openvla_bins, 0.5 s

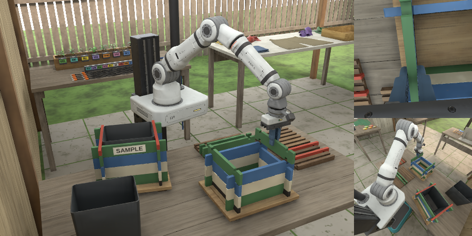R 390 95 1361, 3 91 42, -92 19 -34, 11. Base. Camera 880, -3 -91 -41

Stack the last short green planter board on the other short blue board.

128 145 136 128 128 128 1 128 128 128
